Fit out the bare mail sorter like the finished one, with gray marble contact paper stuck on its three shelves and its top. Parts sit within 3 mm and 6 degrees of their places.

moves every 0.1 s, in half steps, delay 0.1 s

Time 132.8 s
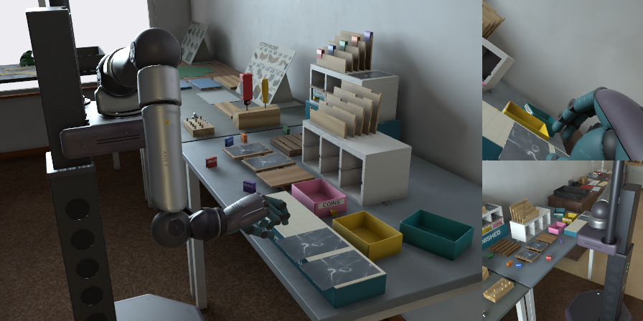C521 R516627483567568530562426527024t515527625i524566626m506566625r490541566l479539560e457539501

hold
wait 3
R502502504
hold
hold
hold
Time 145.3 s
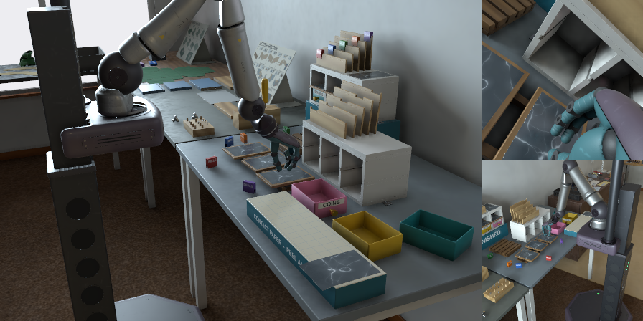C521 R531642605500600500592500540013t515532625i524561625m506560625r490541565l479539559e488507583

R502520499
R499510498500500500500
Rt500501500
hold
R497510499
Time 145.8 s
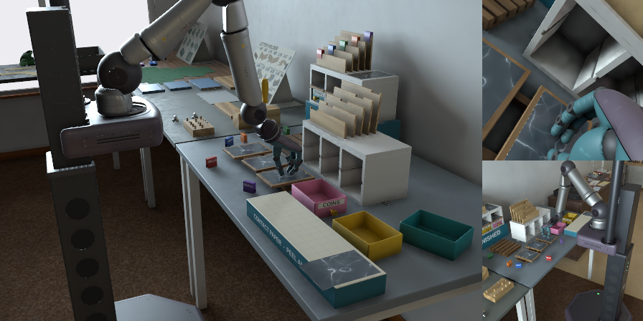C521 R533645605500600500592500540013t515532625i524561625m506560625r490540566l479539559e490510584

hold
Rt500488500i500512500m500512500
Rt500473499i500521500m500524500
Rt500456497i502533500m500531500
Rt501449495i501540498m500541499
Rt502458491i499536495m500538496
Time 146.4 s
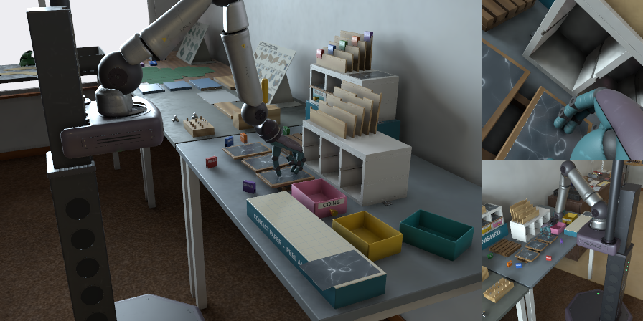C521 R533645606500600500592500540051t515512625i524578626m506579625r490540566l479539559e490510584

Rt500488498i498522495m500533495
Rt499501501i499502500m500521495
Rt498509503i500496501m500499500
Rt499509504i501494503m500487504
Rt499508503m500485505
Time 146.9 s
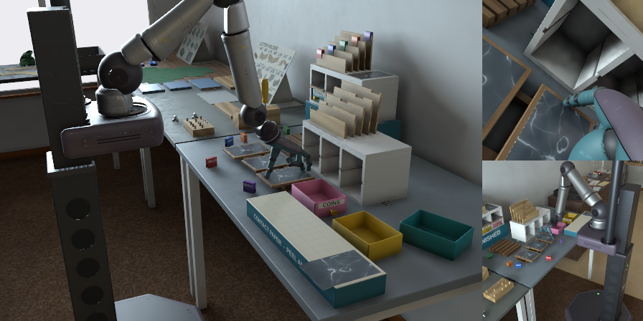C521 R533646605500600500592500540096t516483621i523609623m506621621r490540566l479539559e490511585

Ri501496502m500490503
Rt499506502i500498501m500492502
Rm500493501
Ri500501500m500493501
Rm500493501
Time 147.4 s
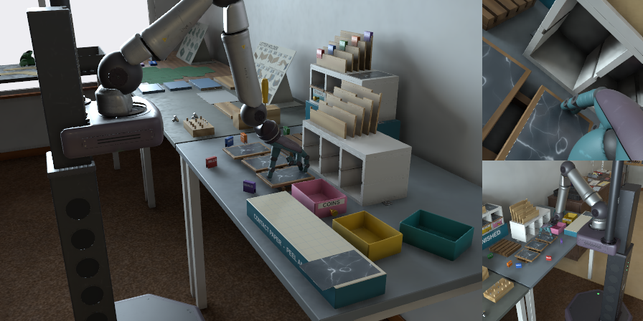C521 R533646605501600500592499540096t515490624i524604625m506608625r490540566l479539559e490511585

Rt500502501
Rm501492502
hold
Rm501491502
Rt500501500
Rm500491501
R495508498
Rm500490501
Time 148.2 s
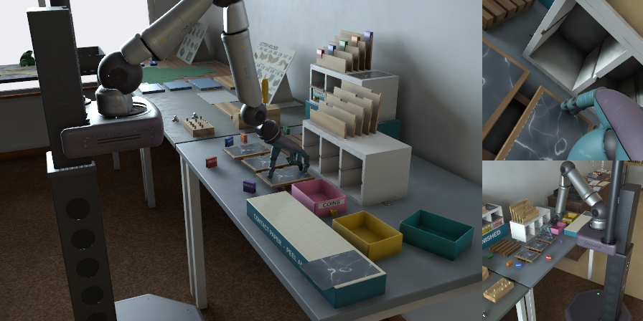C521 R533646605501600500592499540096t515490623i524604625m507607625r490540566l479539559e490511585

Rt501500500
hold
Rm500490501
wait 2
R493482499t500517502i500489501m500497501
R492458492m500499500
R497440467502500495500t500515501i500489500
R499440435504500488500t500509500i500492499
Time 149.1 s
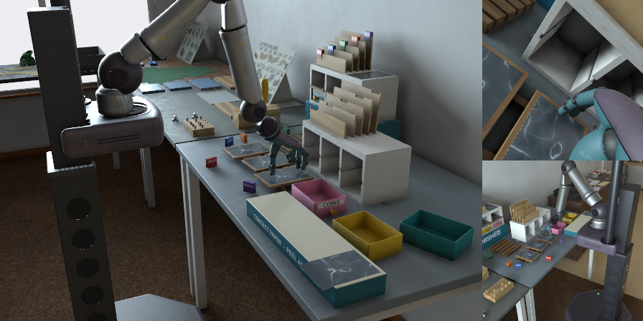C521 R533642605501600500592499540080t515503625i524593626m506604625r490540566l479539559e488509584

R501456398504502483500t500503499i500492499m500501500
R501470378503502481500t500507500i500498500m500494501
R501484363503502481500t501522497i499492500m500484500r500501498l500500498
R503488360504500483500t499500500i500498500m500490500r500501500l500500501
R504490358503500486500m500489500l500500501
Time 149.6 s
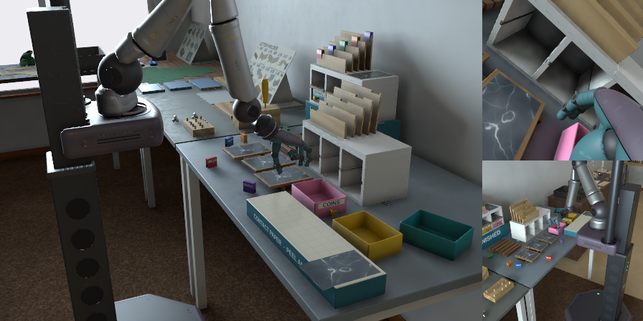C521 R534634583513599502591487539055t516519624i523584626m506595626r490540565l479539559e483502566

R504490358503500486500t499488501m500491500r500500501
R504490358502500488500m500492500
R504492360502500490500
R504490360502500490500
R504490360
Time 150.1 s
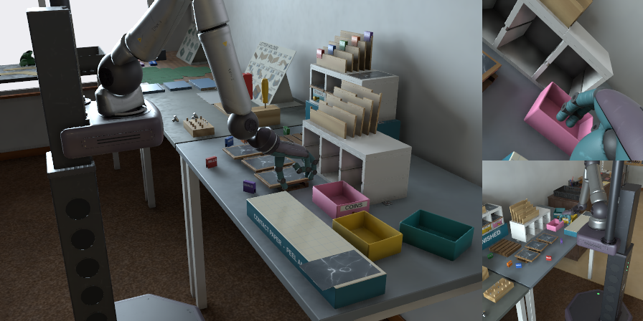C521 R535631553522598504590479539060t515509625i524584625m506585625r490541566l478539560e477504544

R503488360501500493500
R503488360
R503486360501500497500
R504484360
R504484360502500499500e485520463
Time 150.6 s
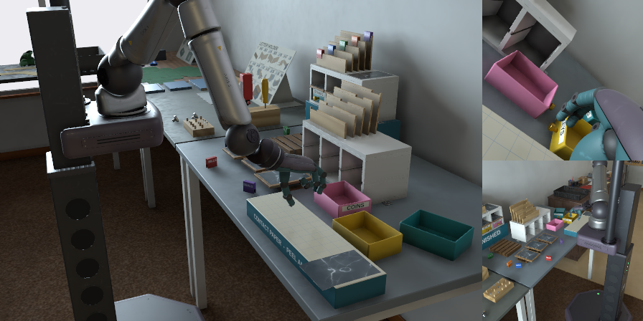C521 R537628523525597505589475539060t515509625i524584625m506585625r490541566l478539560e471508531

R505484361e489524463
R503486360503502501500e493530462
R503484360
R503486360502500504500
R503488360502500504500
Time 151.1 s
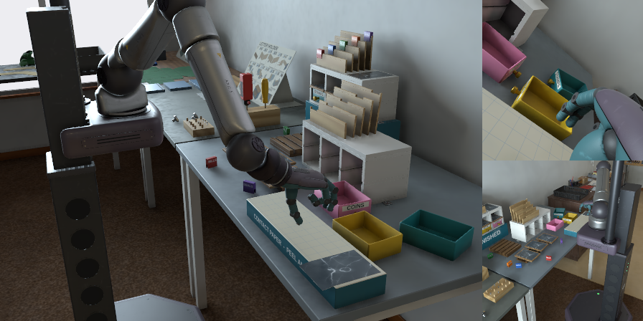C521 R538625493525597507589475538060t515509625i524584625m506585625r490541566l478539560e470515522

R502494365502500506500
R500500370502500506500
R500512392
R499522420
R499522455
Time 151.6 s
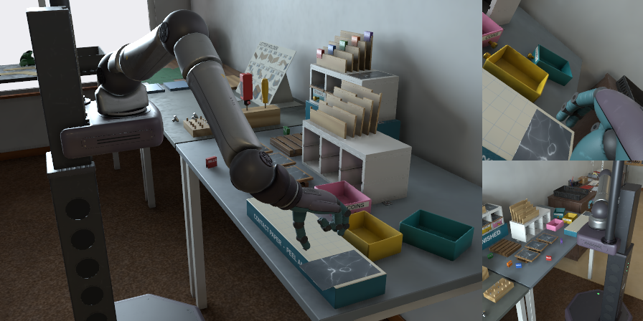C521 R538624466521597509590477538060t515509625i524584625m506585625r490541566l478539560e471531513

R499512481500502500500
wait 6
R499500503
hold
hold
R498522501
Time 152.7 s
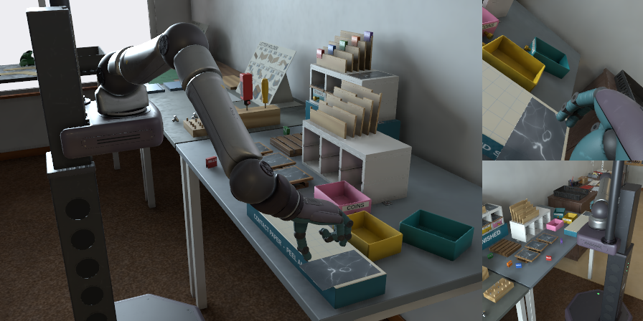C521 R538626462521597509590478537060t515509625i524584625m506585625r490541566l478539560e471537510

R496542502e494518490
R494560502
R494560502
R494554502
R499544503
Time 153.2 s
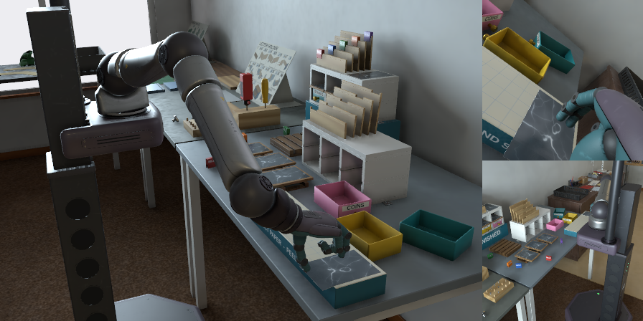C521 R538634462521597509590478537060t515509625i524584625m506585625r490541566l478539560e470542508

R501532502
R503520503
R506506504
R509496505
R509492507
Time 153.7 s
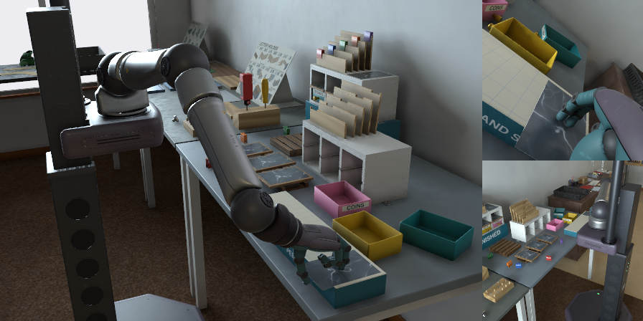C521 R538641463521597509590478537060t515509625i524584625m506585625r490541566l478539560e471547507

R509490505
R506492504
hold
hold
hold
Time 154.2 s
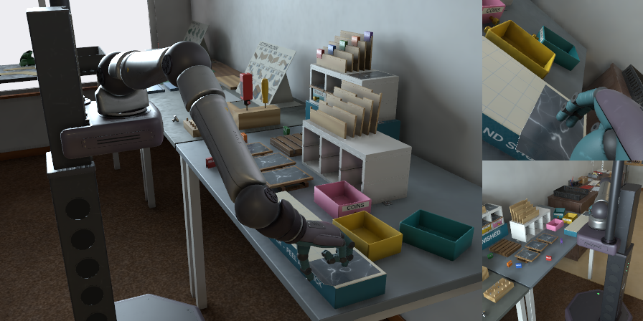C521 R540639463521597509590478537060t515509625i524584625m506585625r490541566l478539560e472546508

Rt500504500i500495500m500495500
R498500501498500501500
R496500502499500503500i500495500m500495500
R496500502497500503500t500504500i500495500m500495500
Ri500495500m500495500
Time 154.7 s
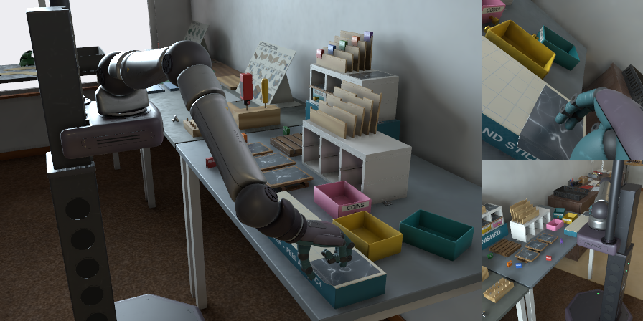C521 R540639463520598508590478537052t515512625i524579625m506580625r490541566l478539560e472546508

R497500499499500503500t500504500i500495500m500495500
R497500499500500504500t500504500i500495500m500495500
Rt500504500i500495500m500495500
R496500502497500503500t500505500i500495500m500495500
R496498502497500503500t500505500i500495500m500495500
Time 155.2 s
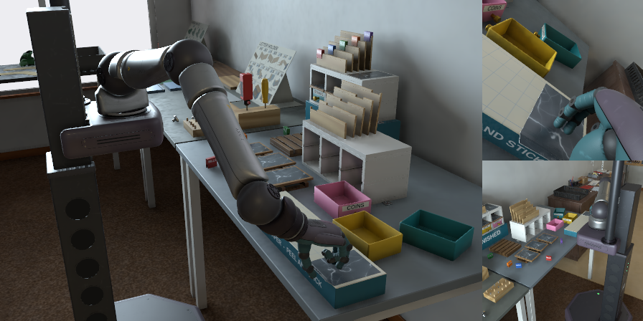C521 R540639463518598508591481537040t515518625i524572625m506572625r490541566l478539560e473545509

R496498502497500503500t500505500i500495500m500495500
Rt500505500i500495500m500495500
R497500499499500503500t500506500i500495500m500495500
R497500499500500504500t500506500i500495500m500495500
Rt500506500i500495500m500494500
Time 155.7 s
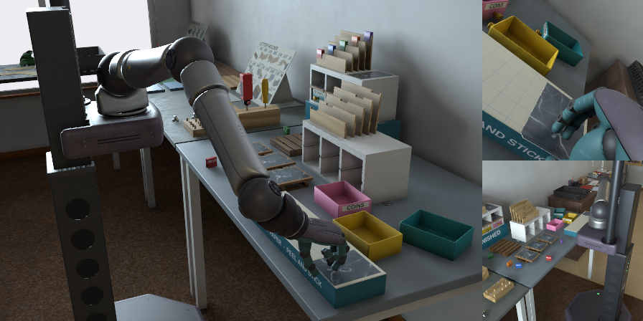C521 R539638463515599506591483538025t515525625i524564625m506565626r490541566l478539560e473544510

R496500502497500503500t500506500i500495500m500494500
R496500502497500503500t500506500i500495500m500494500
R496498502497500503500t500506500i500495500m500494500
Rt500506500i500495500m500494500
R497500499499500503500t500506500i500494500m500494500
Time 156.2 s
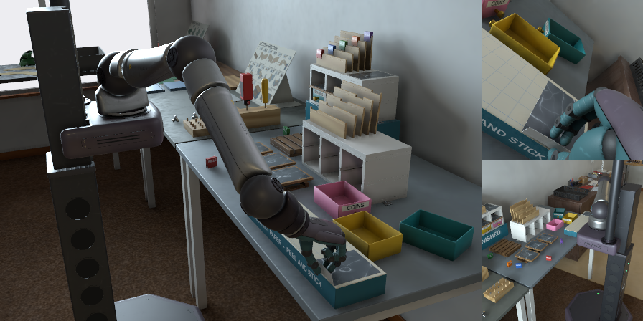C521 R539638463512599505592487538008t515534625i524557626m506556626r490541566l478539560e474543511

R497500499499500503500t500506500i500495500
R497500499498500505500t500506499
Rt500505498i499498499m500498498l500500499
R498498501t500508497i499497498m499495497r500500498l501500498
R498494501499500503500t501512495i498495497m499493496r500500497l501500497
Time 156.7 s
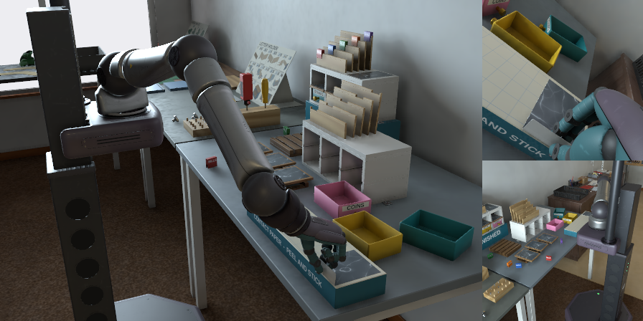C521 R538638463510599504592489538000t515539625i524552626m506552626r490541566l478539560e475543511

R502486504497500503500t501511496m499494497
R511466506t501511496i499495498m500494497r500500497l501500497
R522446510500500500500r500500497
R532428515l500500498
R533426517503500497500r500500497l500500498
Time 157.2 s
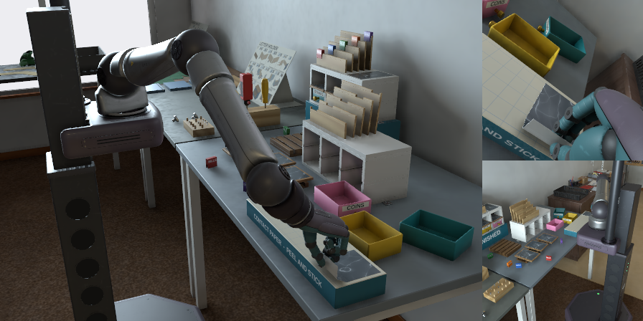C521 R540633463508600503592491538000t515540624i524551625m507551625r490540562l479539556e476540514

R522444512
R509472507501500497500m499493497r500501497l500501498
hold
hold
Rr500501498l500501498
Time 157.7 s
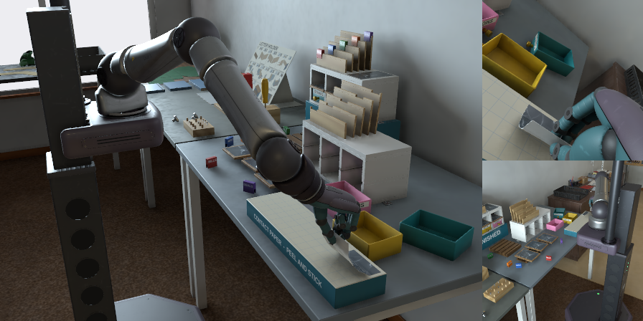C521 R545623465510599504592490538000t515540624i524551625m507551625r490541558l479540553e477535516

R498500501
R506486504
R519460509501500497500r499501499l500501499e494476507
R527432513503500492500
R528414514504500488500
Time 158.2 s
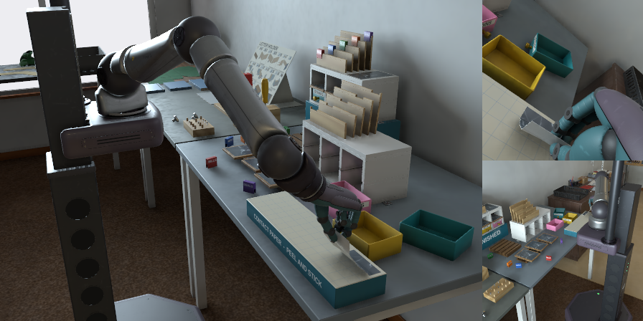C521 R546621466510599504592489538000t515540624i524551625m507551626r490542556l478541551e477534517

R526406520506500484500
R525404533508500484500
R529412555509500485500
R541426583506502489500
R550442605504502494500
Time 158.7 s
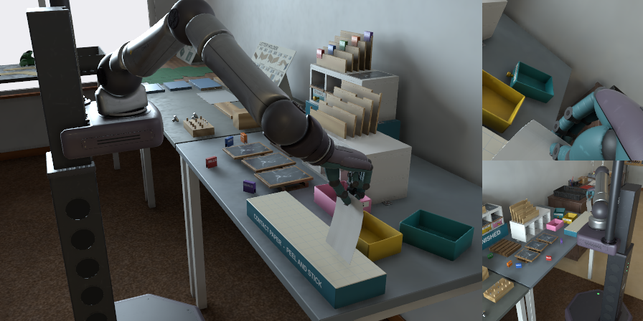C521 R553602471520598509590478537000t515540624i524551625m507550625r490542556l478542551e475524520

R557450617503502497500
R557456621504500498500e504438568
R557458621504500498500
R555460622504502498500
R555462622503502497500
